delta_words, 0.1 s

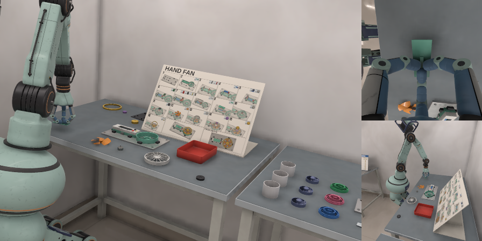R -482 613 1726, 0 100 0, 74 0 67, 5, tips 0 -11 133, 10 6 133, -8 5 132. Base. Camera 646, 3 30 95, 100 -9 0

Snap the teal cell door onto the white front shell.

R right 43 up 10 near 1 cw 2 close 5t500504497i495496496m502499499 B500500500
